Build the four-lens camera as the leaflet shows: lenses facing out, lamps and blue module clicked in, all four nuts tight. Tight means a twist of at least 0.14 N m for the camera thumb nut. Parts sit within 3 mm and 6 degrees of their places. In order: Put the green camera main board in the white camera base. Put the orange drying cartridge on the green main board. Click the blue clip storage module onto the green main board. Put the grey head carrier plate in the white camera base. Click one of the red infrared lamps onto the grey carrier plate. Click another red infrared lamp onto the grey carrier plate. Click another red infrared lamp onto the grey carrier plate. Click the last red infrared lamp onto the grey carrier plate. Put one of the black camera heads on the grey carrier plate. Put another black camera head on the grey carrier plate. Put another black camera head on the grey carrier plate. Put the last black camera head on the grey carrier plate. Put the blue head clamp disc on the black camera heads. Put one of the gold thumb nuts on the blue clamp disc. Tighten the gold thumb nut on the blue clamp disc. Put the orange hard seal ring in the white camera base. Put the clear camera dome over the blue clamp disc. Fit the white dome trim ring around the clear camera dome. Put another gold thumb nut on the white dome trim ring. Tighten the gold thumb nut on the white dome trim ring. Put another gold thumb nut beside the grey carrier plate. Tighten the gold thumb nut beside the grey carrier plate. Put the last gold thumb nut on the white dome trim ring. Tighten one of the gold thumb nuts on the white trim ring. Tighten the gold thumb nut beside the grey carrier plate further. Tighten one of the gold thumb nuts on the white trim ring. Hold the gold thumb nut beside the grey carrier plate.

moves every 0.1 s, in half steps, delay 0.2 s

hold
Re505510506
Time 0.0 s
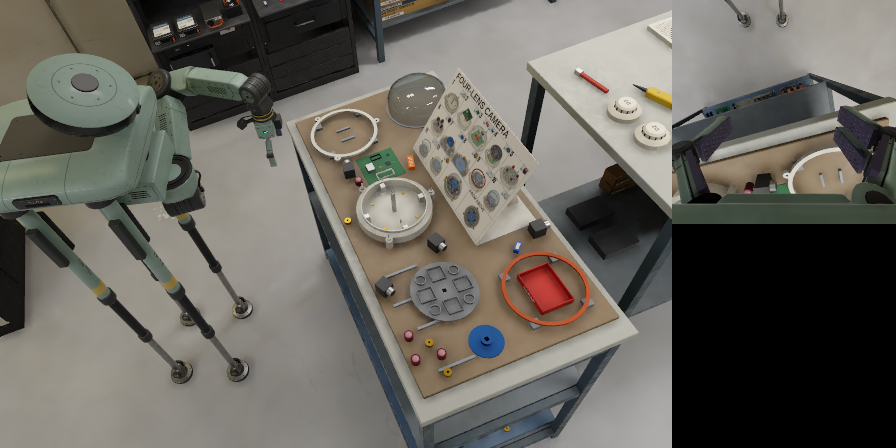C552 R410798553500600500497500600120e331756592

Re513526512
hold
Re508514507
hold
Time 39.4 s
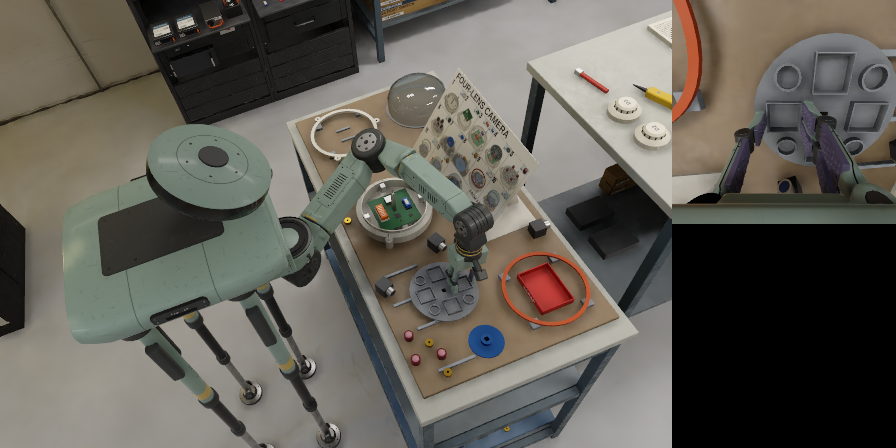C552 R541816434494600496405493470043e489762508

hold
hold
R499480502
R497456510
R486436531
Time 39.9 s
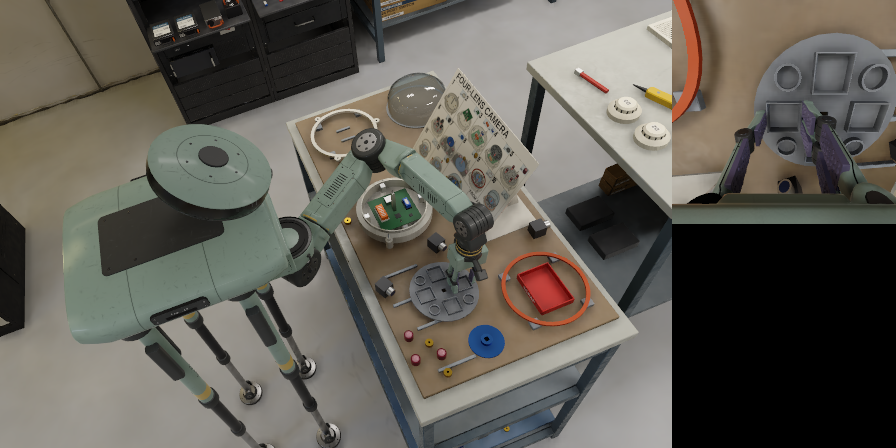C552 R541815434494600496405493470042e489762508

R476428558501500498500
R468436578502498499500
R461448588
R459456594502498499500
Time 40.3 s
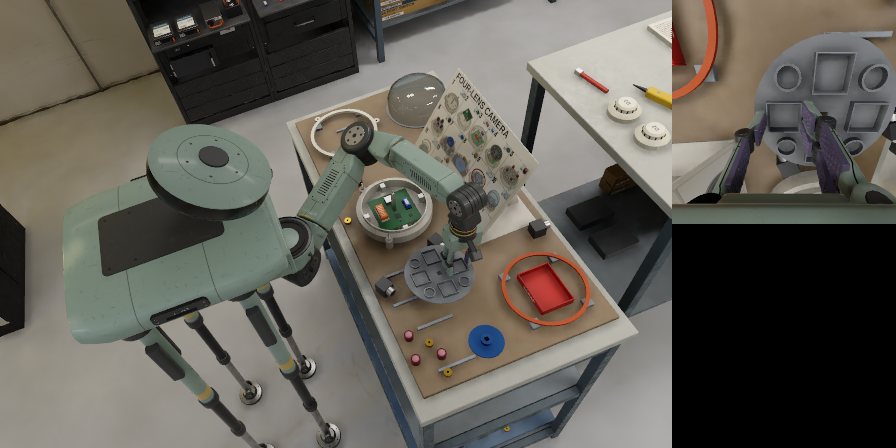C552 R536801445496600496405495470042e479757513

R460460597
R460460597502498501500
R460460597502498501500
R460462599502498499500
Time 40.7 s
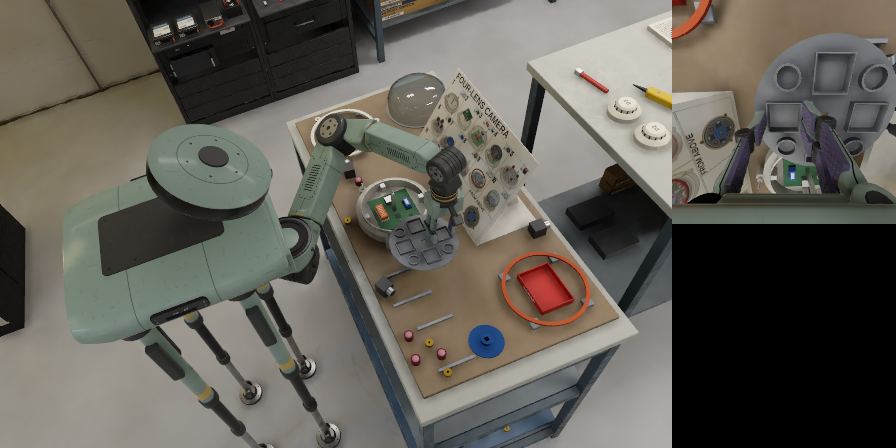C552 R529793463497600497405496469042e467757520

R458466596502498499500e420492518
R457478600502498499500e411486513
R457492600e417500513
R461504595502498499500e422500508
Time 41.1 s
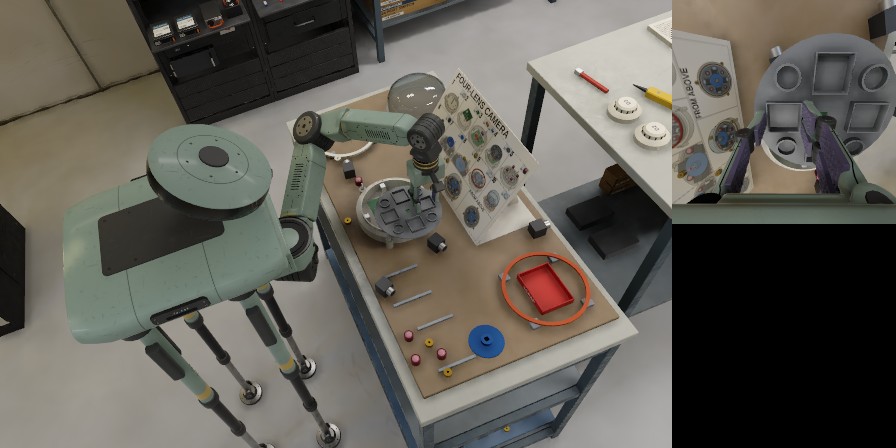C552 R519785486499600498406499467042e445756526

R469510583e429494501
R477516556e452498500
R487520529e476508503
R497516510
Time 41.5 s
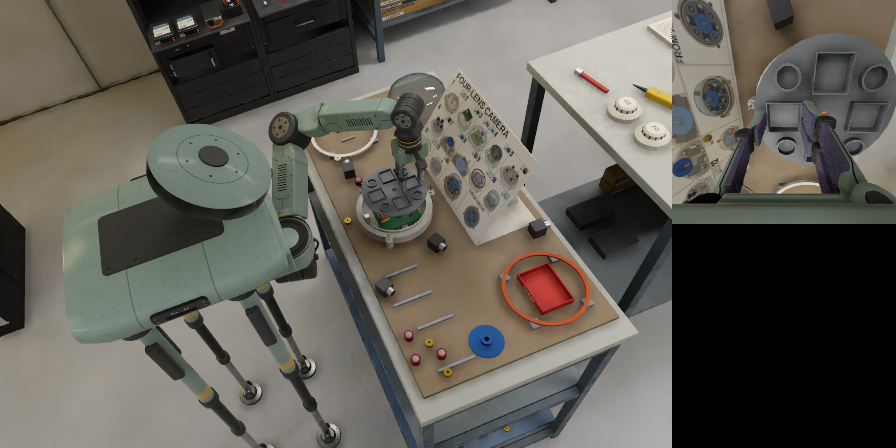C552 R512787503500600499406500466042e431757528

R499506502
hold
hold
hold
R502504501
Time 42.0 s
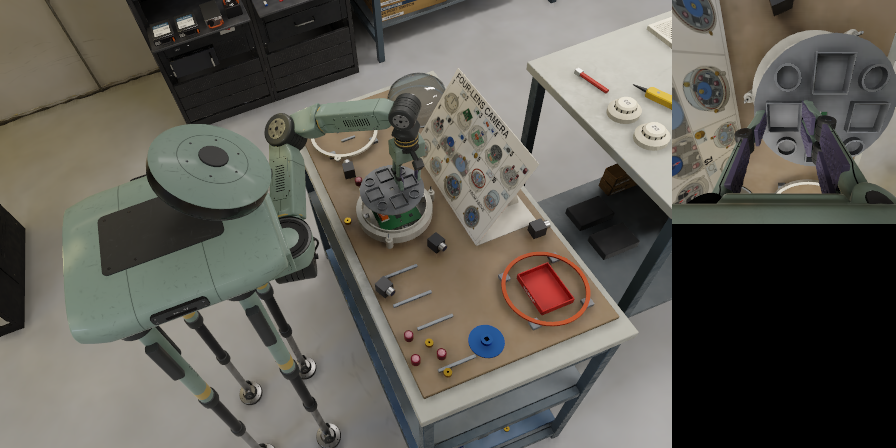C552 R512789504500600500406500466042e430758528

R502508501
R502510501
R500510500
R500510500
R500510500
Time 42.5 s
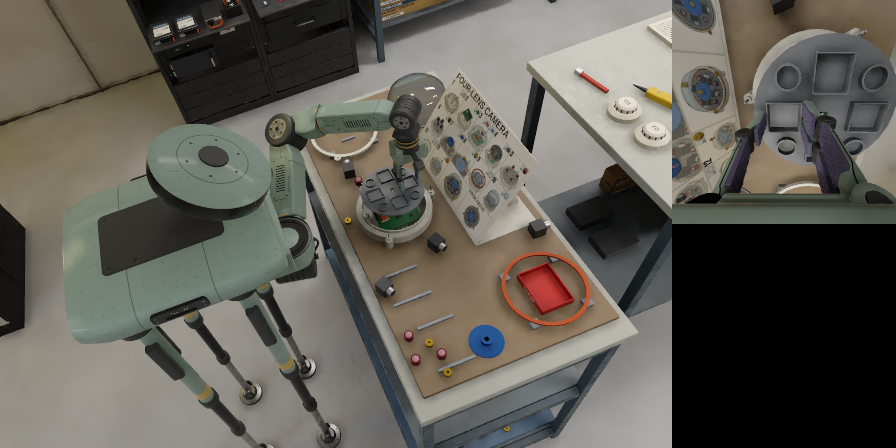C552 R512791504500600500406500466042e430759528

R500510500
R500510500
R500510500
R500510500
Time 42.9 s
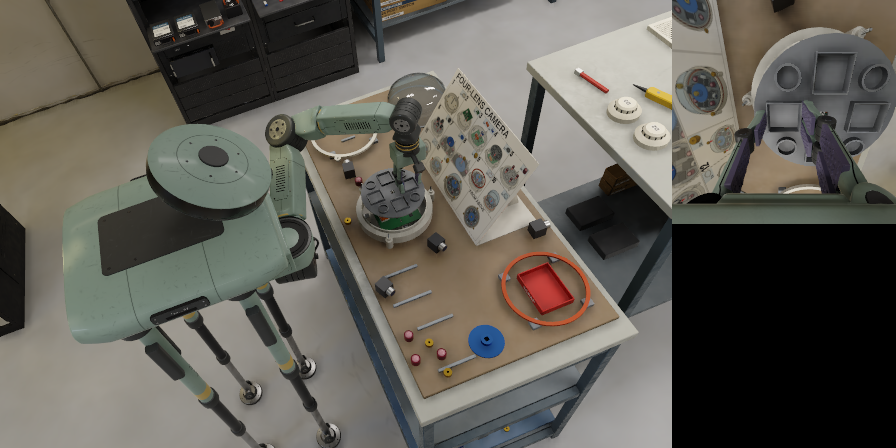C552 R512793504500600500406500466042e429760529

R500510500
R500510500
R500512500
R500510500
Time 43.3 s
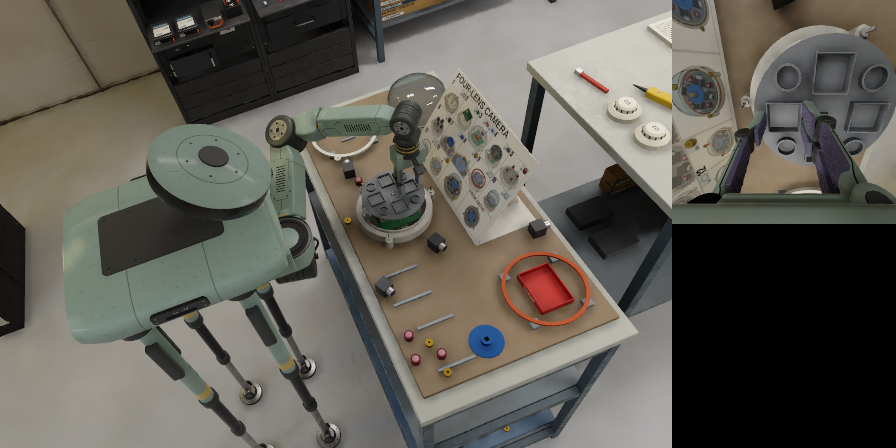C552 R512795504500600500406500466042e429761529

R500510500
R500510500
R500510500
R500510500
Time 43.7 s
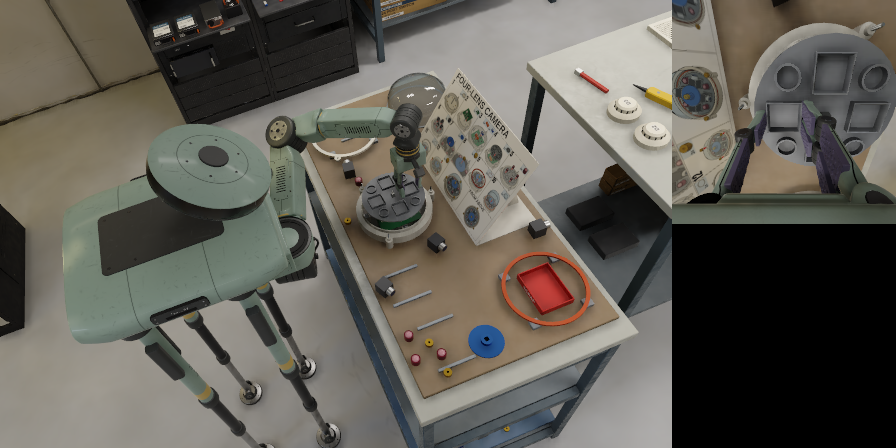C552 R512798504500600500406500466042e429762530

R498510499
R498510499
R500510500
R500510500
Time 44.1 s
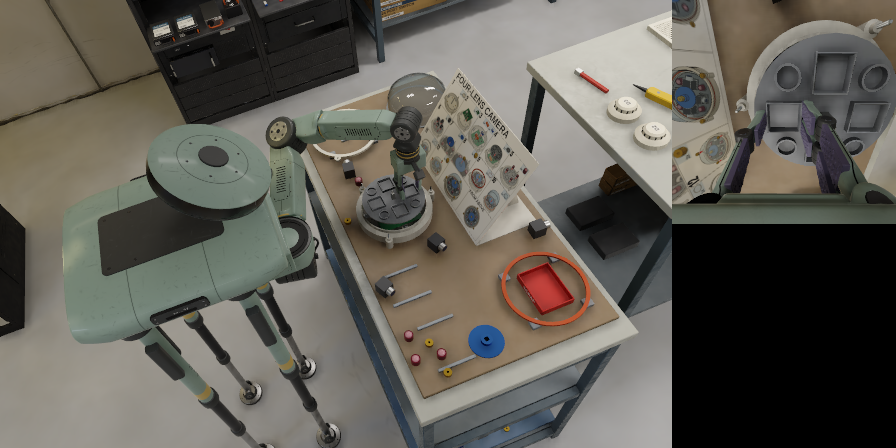C552 R512800504500600500406500466042e429763530

R500510500
R500510500
R500510500
R500510500
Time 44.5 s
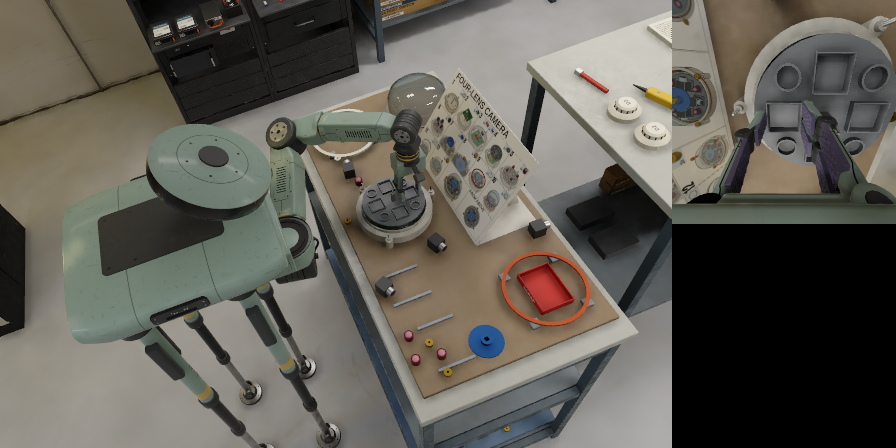C552 R512802504500600500406500466042e429764530

R500510500
R500510500
R500510500
R500512500
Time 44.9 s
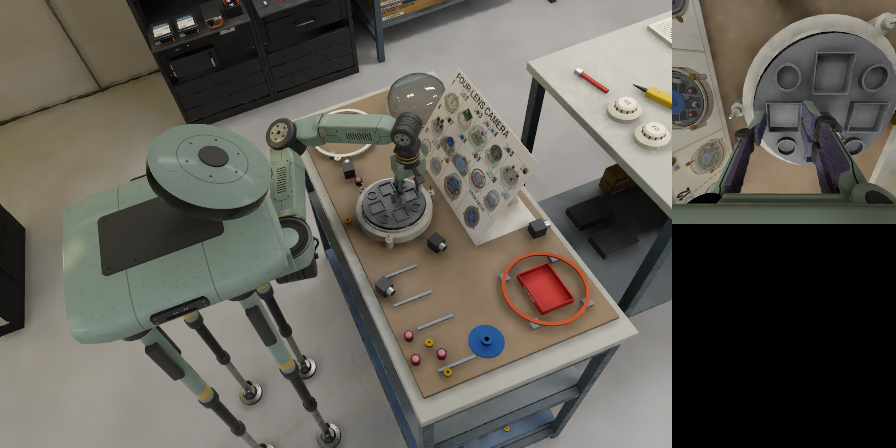C552 R512805504500600500406500466042e428765531

R500510500
R500508500
R500504500
R500500500
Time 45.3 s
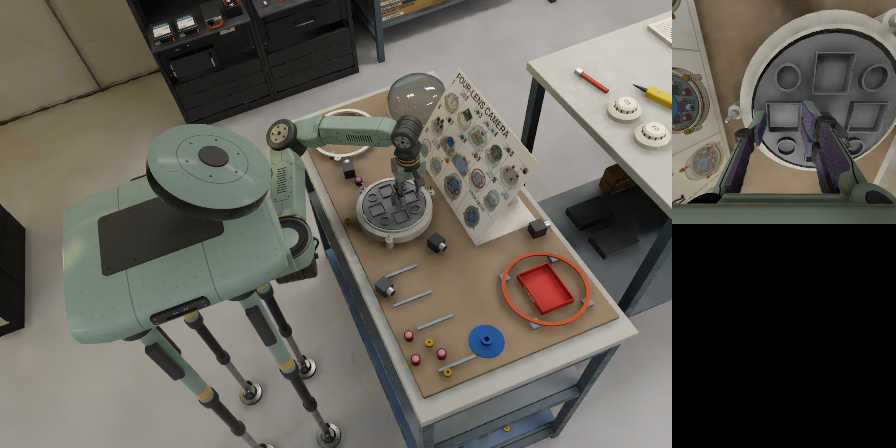C552 R512807504500600500406500466042e428767531

hold
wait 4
R500500500500500500510
R500500500500500500507
hold
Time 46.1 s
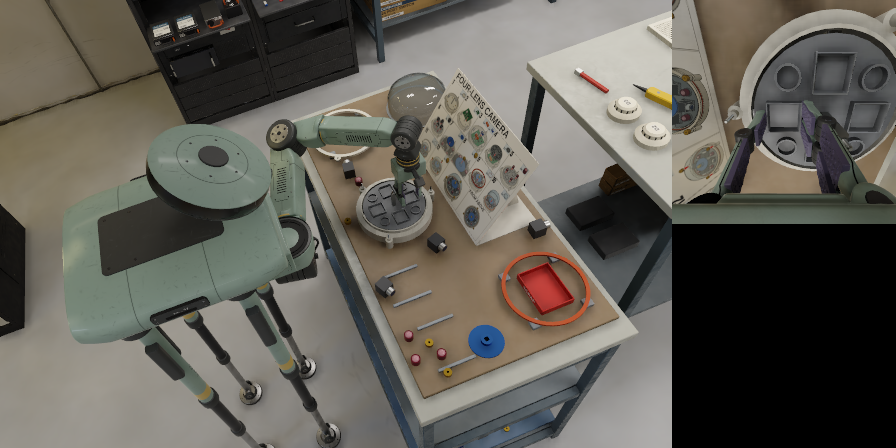C552 R512807504500600500406500466042e428767531

hold
R500498500
R501482498
R499460496
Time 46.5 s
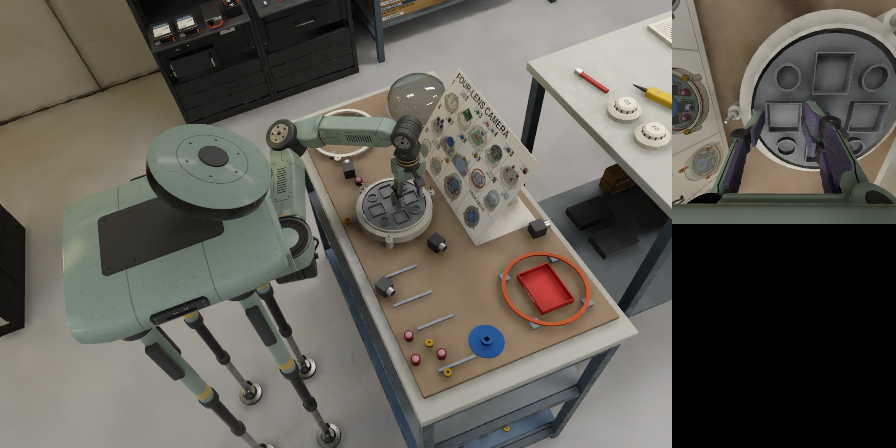C552 R512807504500600500406500466050e428767531

R501434482
R503418463500500500497
R505438435
R506468410
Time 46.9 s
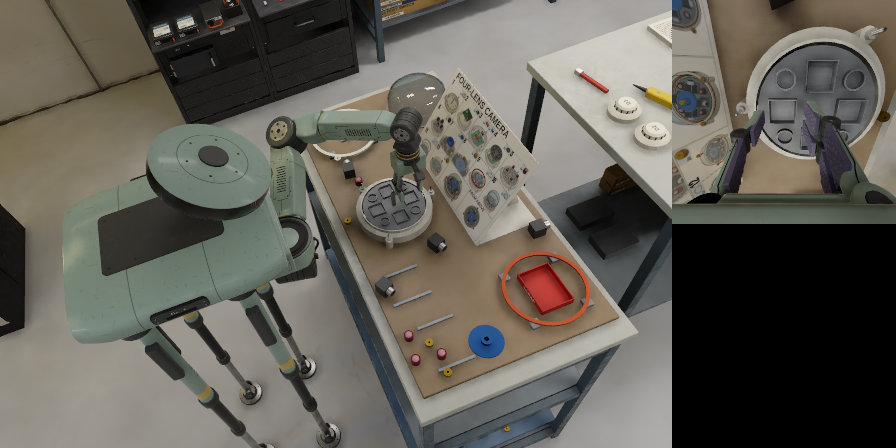C552 R512795500500600500406500466049e431760529

R508496396
R508510390
R508516392
R508518390
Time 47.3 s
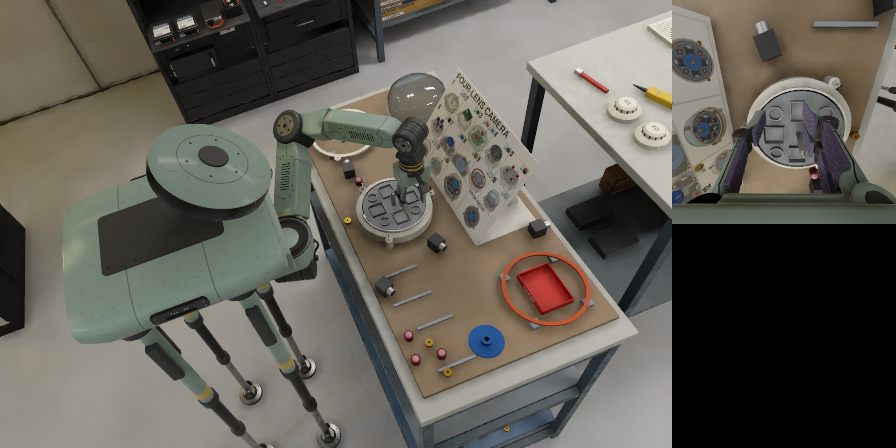C552 R514791480500600500406500466047e439753526

R510516392500500500497e578496484
R508516390e595512483
R508516390e601518478
R508516392e599514469
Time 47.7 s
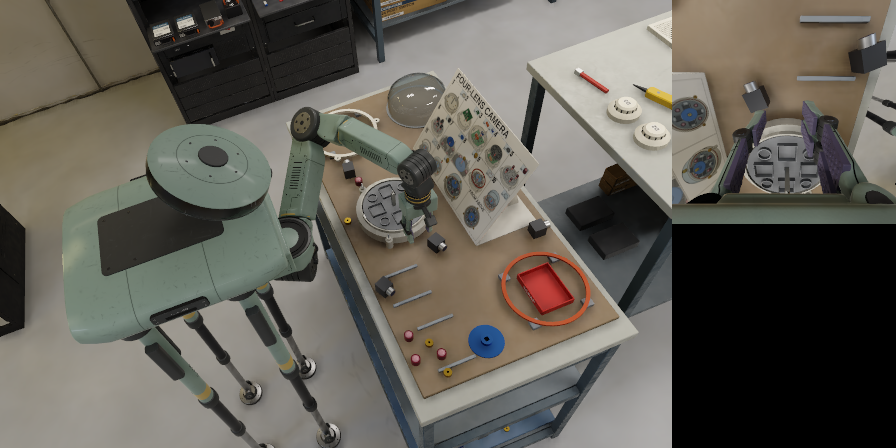C552 R515794460500600501406500466044e450750522

R508516392e592500457
R510516390e597508450
R510516392e595510443
R510516392498500499497e599522436
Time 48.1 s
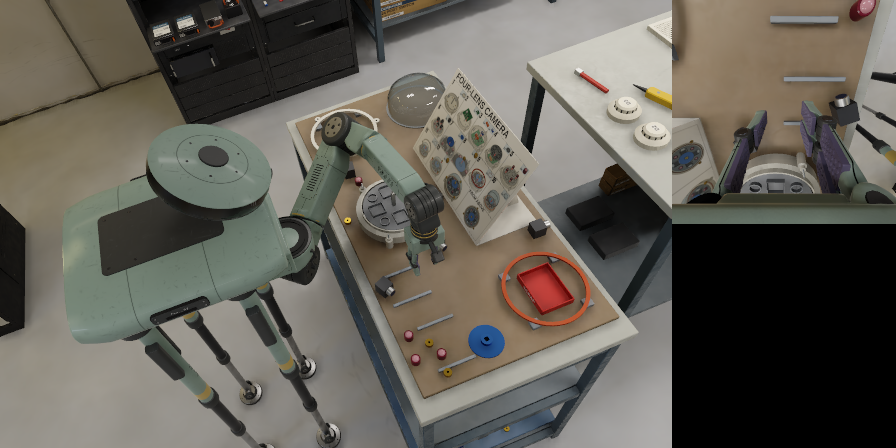C552 R517798436500600501406500466044e471751515

R508516392e591514427
R508516392498500499496e579502419
R510516392e577512412
R510516392e571518409
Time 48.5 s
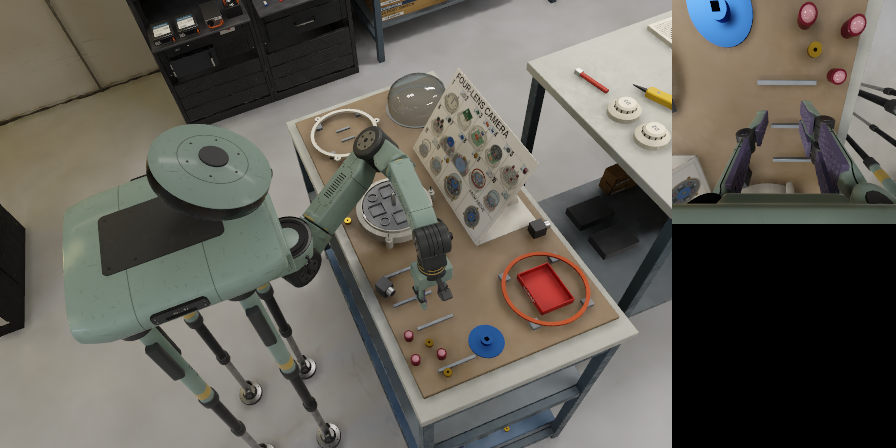C552 R519801414500600501406500466040e492754501

R510516398e556508412
R508516412
R505518441
R502522471
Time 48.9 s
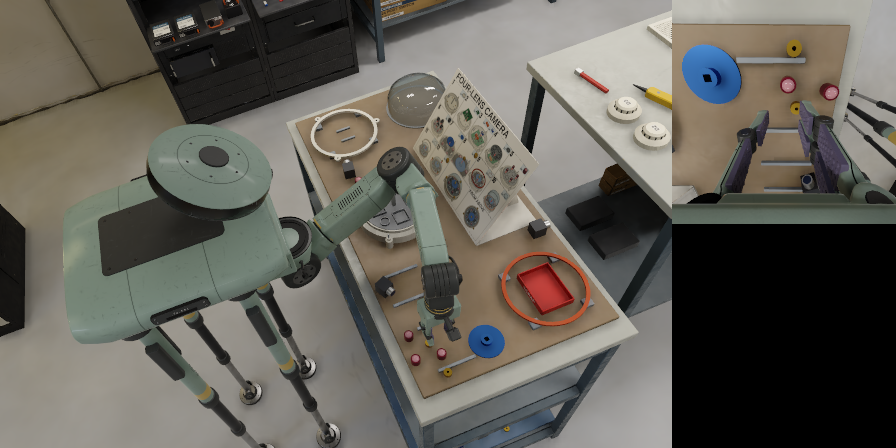C552 R520805391500600501406500466039e506756482

R503516490
R501508498
hold
hold
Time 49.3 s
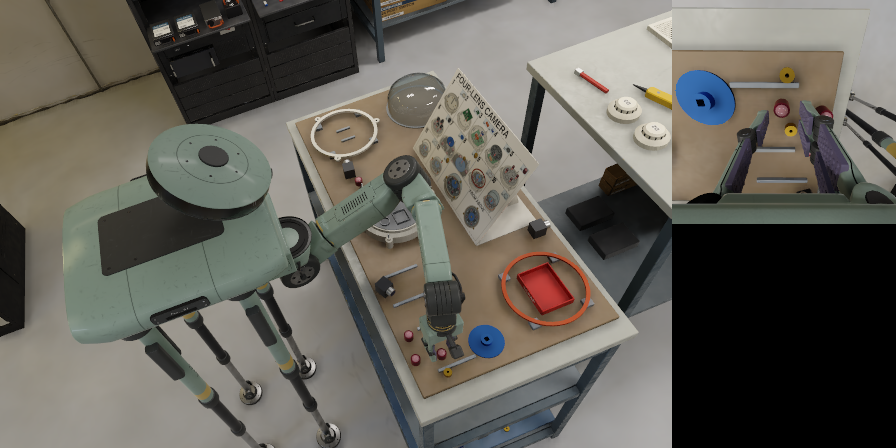C552 R521808385500600500406500466039e510756474

R502514501
R502528501
R502532501
R502528501
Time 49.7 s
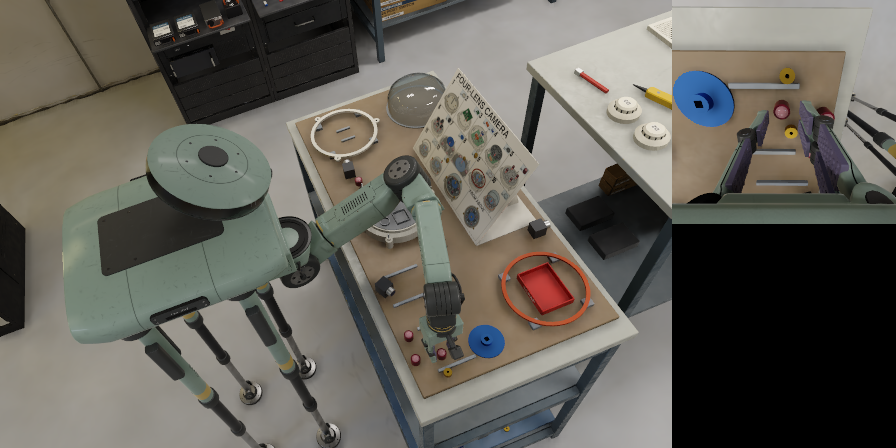C552 R521810385500600500406500466039e510757475

R501518502
hold
hold
R500498500500500500475
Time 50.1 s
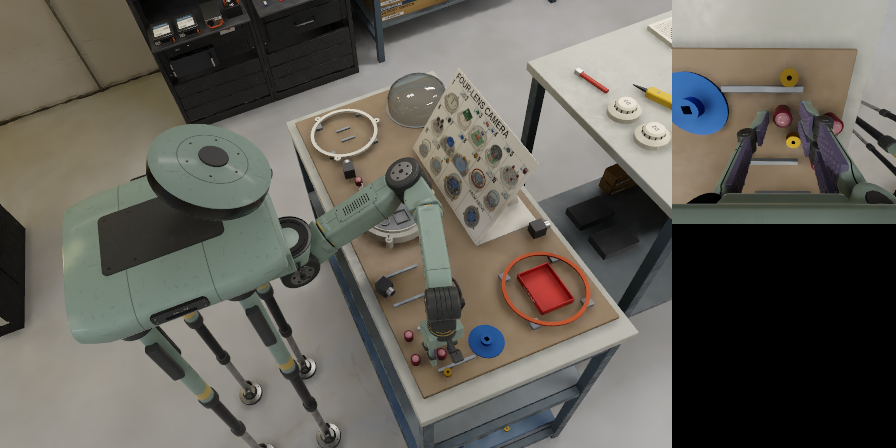C552 R521815386500600500406500466039e510759475

hold
hold
hold
hold
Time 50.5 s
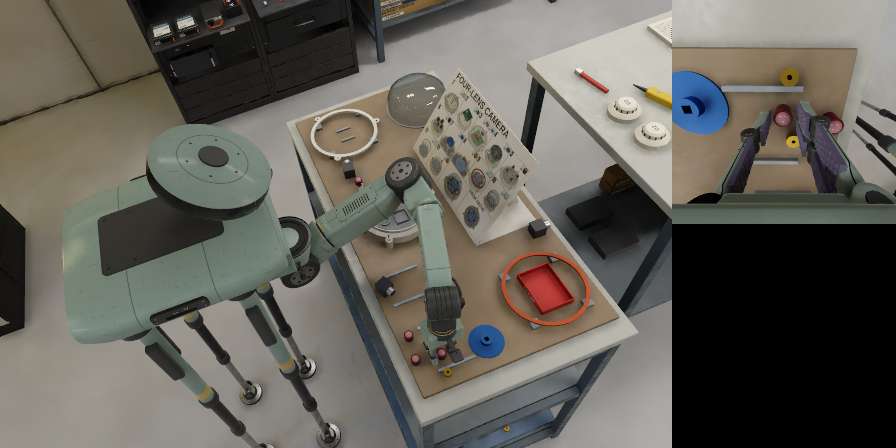C552 R521815386500600500406500466029e510759475

hold
hold
hold
hold
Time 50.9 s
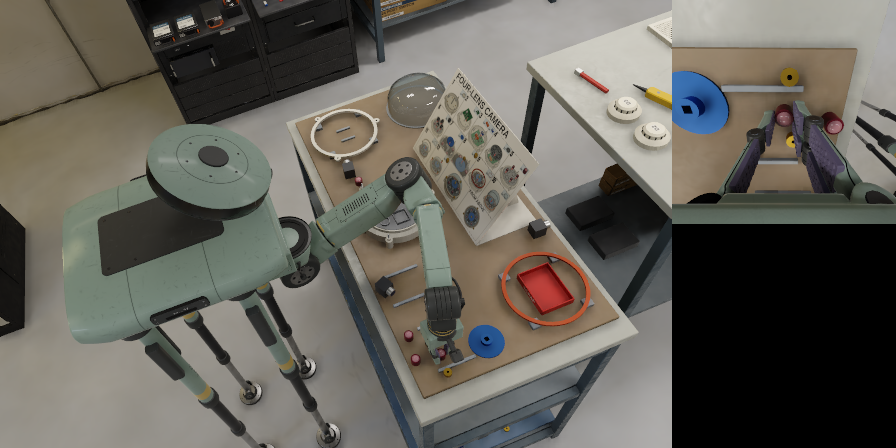C552 R521815386500600500406500466022e510759475

hold
R499480502
R497460511
R487448542
R478454573
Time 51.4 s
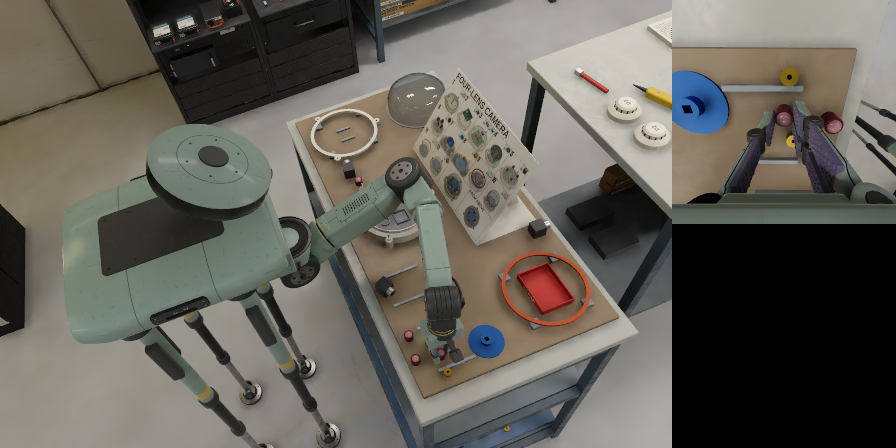C552 R521814386500600500406500466022e510759475

R474466594
R471478604
R470484606
R468484607e435524589
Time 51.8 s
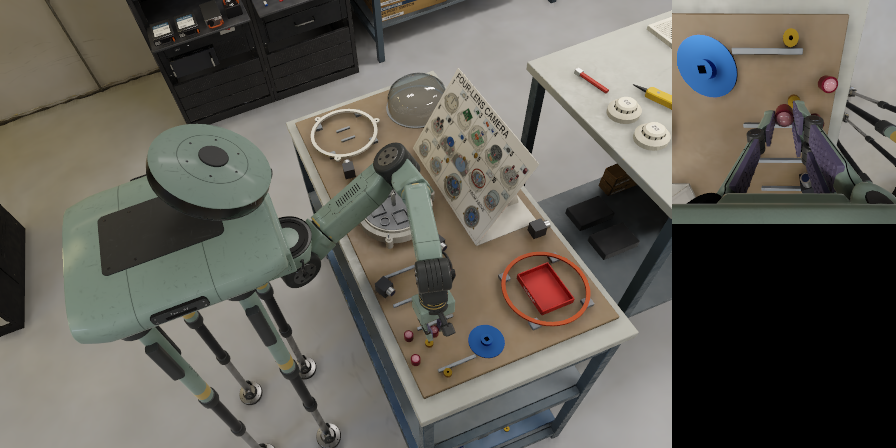C552 R517804399501600499406501466022e503756488

R467484609
R468486607
R470486608e400504576
R470486608e387498570
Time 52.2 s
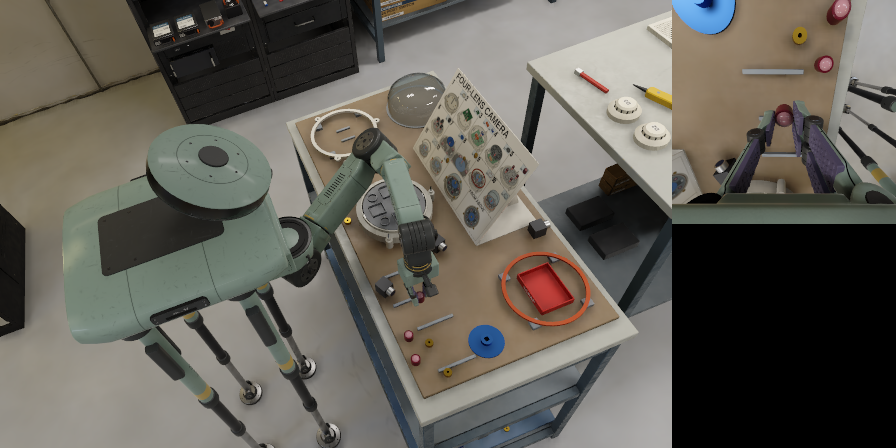C552 R511800422501600499406501466022e489760507

R468484607e377492561
R468486607e367492552
R467484609e365492539
R468486605e369494525
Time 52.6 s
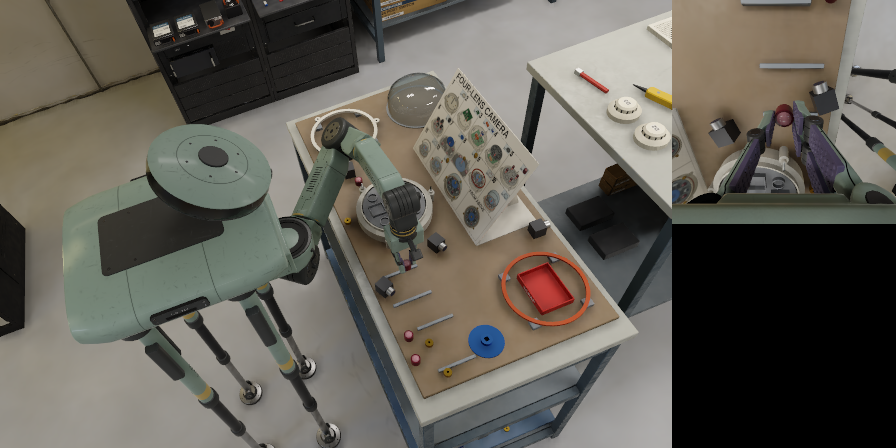C552 R503797447501600499406500466022e458761525

R470490608e366494516
R470498606e375498506
R473512596e386498497
R478524581e411510496
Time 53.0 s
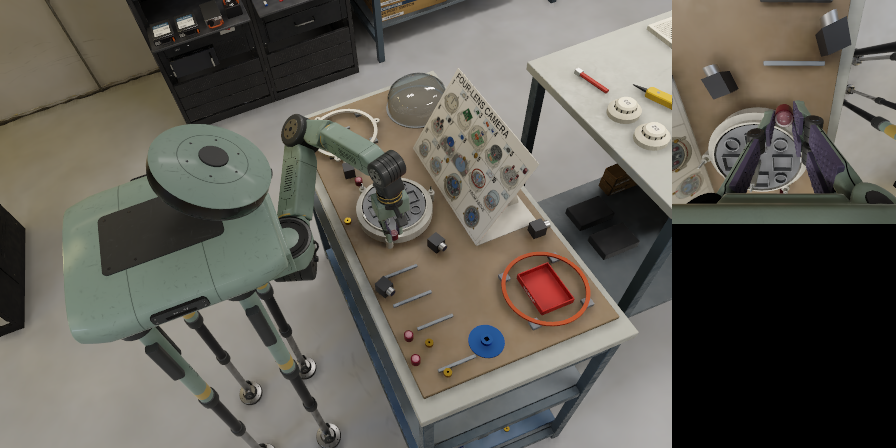C552 R497794470500600499406500466022e430761529

R484530552e437504494
R492530527e459490490
R498518508e478484491
R499506502
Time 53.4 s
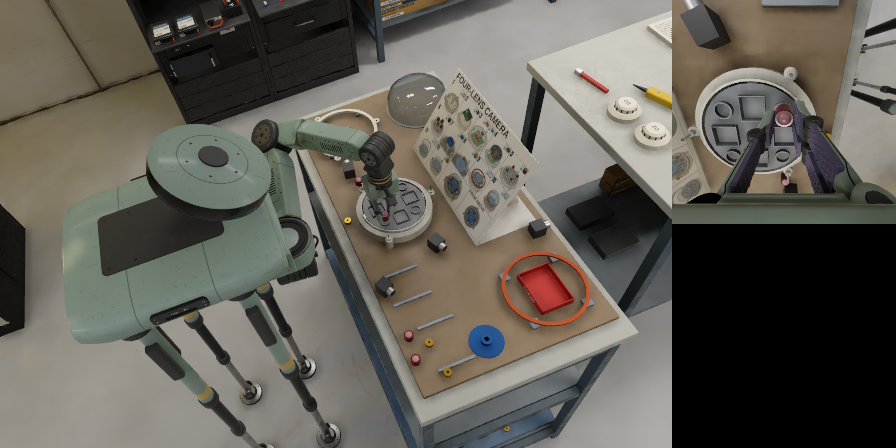C552 R492799484500600499406500466022e416761528

hold
hold
hold
R502504501
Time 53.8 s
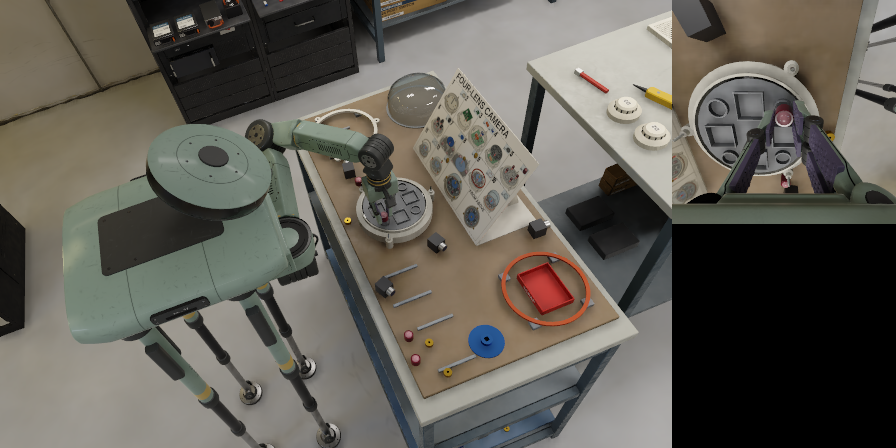C552 R492801485500600500406500466022e415760527

R504508501
R502510501
R500510500
R500510500
R500510500
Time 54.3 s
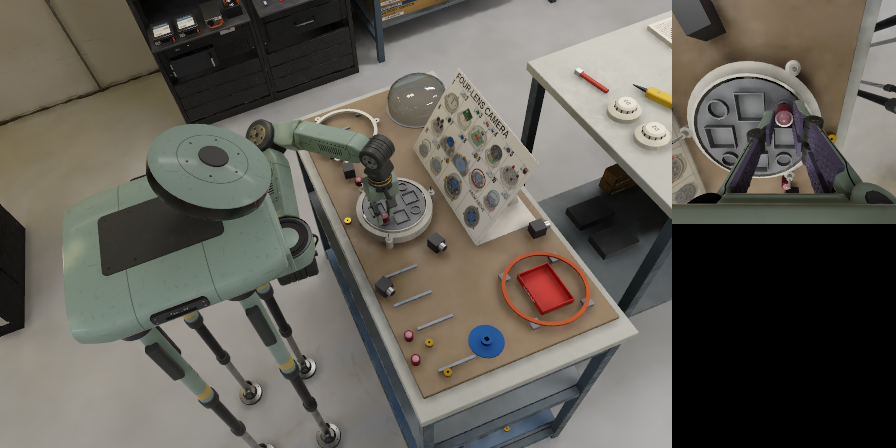C552 R492803485500600500406500466022e415761528

R500510500
R500510500
hold
R500500500
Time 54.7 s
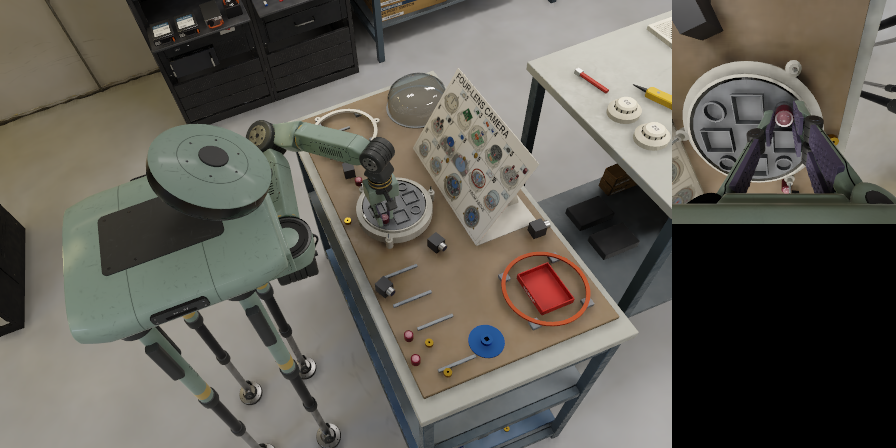C552 R493805485500600500406500466022e415762528

hold
hold
hold
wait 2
R500504500
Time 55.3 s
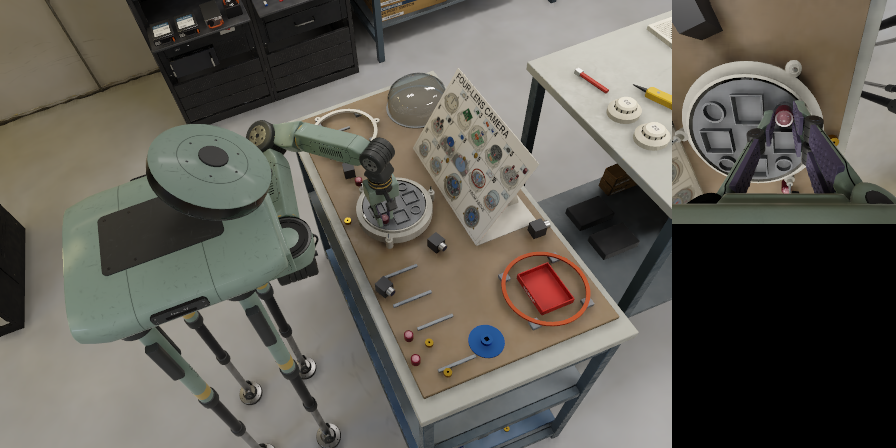C552 R493805485500600500406500466022e415762528

R500508500
R500512500
R500516500
R500518500
R500518500
hold
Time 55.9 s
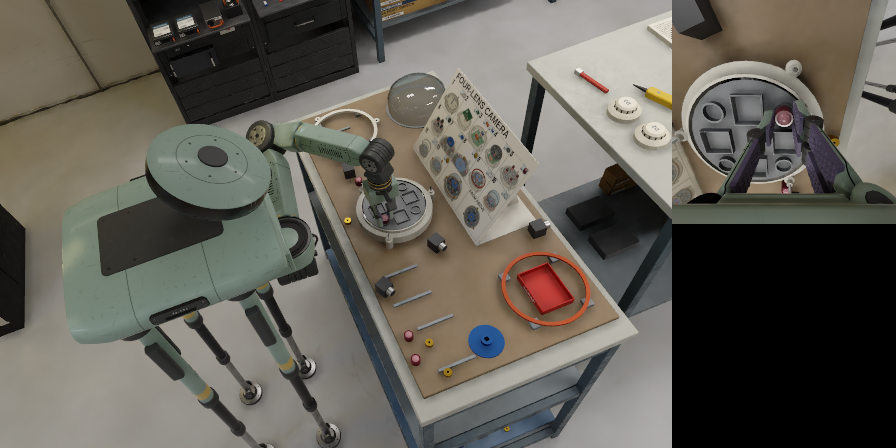C552 R492805485501600500406501466022e415762528

hold
R500514500
R500508500
R500504500
R500502500
R500500500
hold
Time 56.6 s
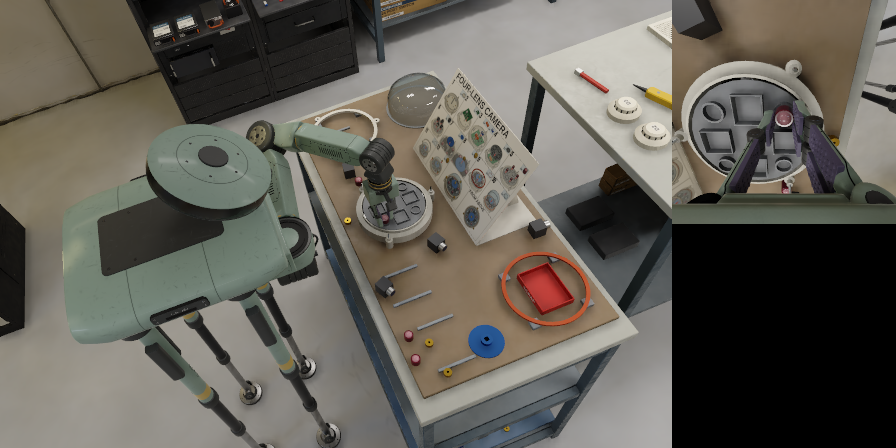C552 R492805485500600500406500466022e415762528

hold
R500500500500500500510
R500500500500500500508
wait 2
R501492496
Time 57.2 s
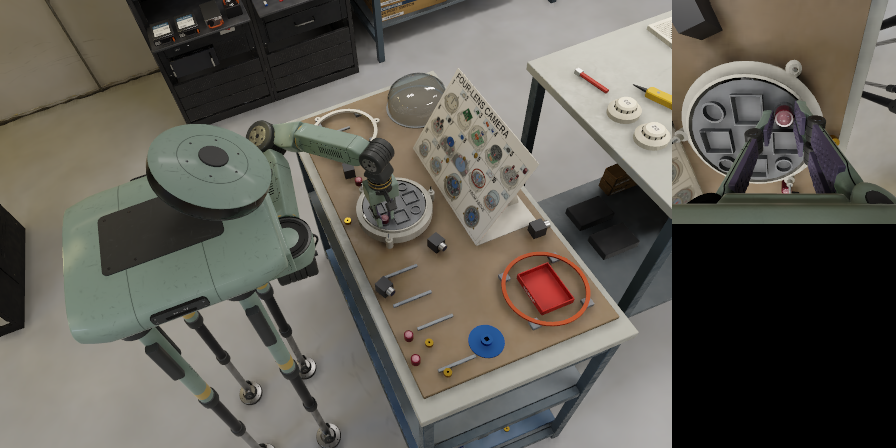C552 R492805485501600500406501466029e415762528

R500474492
R503468468
R508478431
R512492403500500500503
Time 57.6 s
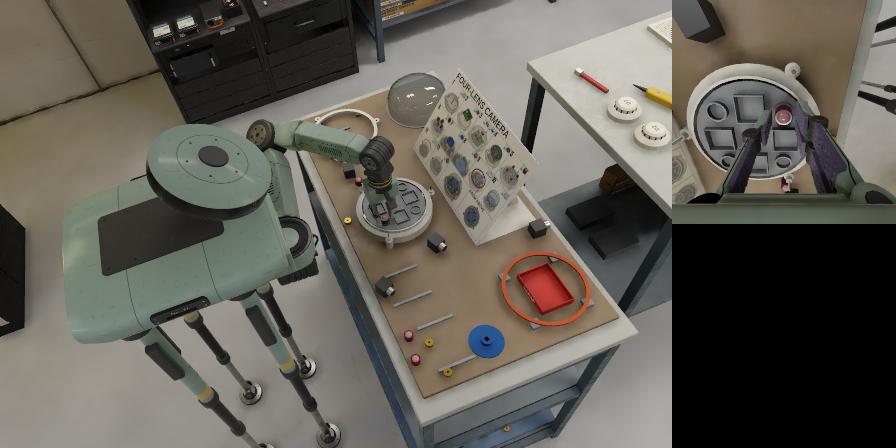C552 R493801482501600500406501466030e417759527

R513502395e581462489
R513506393e602480493
R513508393e623502495
R514508391e632506485
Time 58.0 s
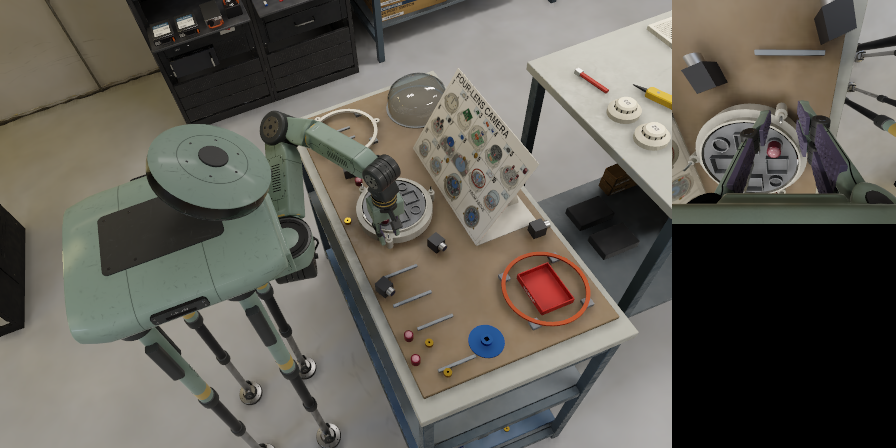C552 R495800461500600501406501466033e434751525

R513508393e637510475
R514506391e637506460
R513508393e635508447
R512508391498500501503e633510434
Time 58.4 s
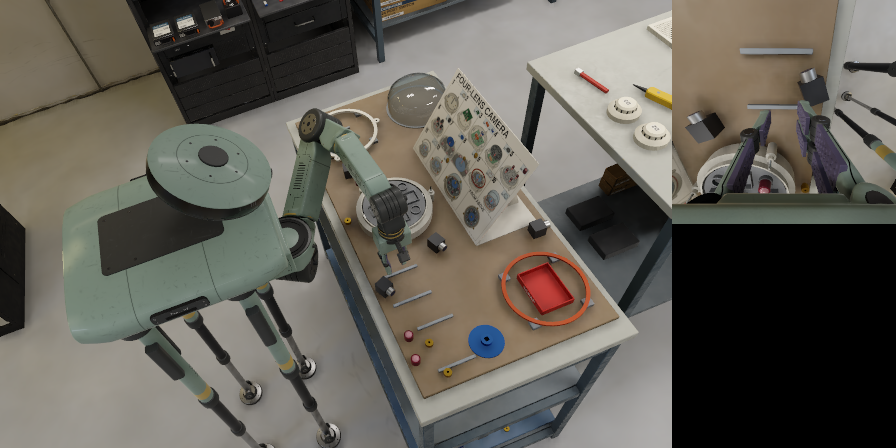C552 R498801441500600501406501466033e455752522

R513508393e622510422
R514508391e611510415
R513508393e606518406
R513506393e588508403
